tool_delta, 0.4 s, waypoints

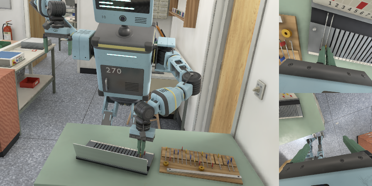R -387 307 1321, 0 100 0, -99 0 10, 110. L 61 691 1068, 1 100 0, -97 1 25, 5. Base. Camera 1477, 3 35 94, 100 -8 0

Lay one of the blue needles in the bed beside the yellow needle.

R500500500 L494478453500500499502 B500500500
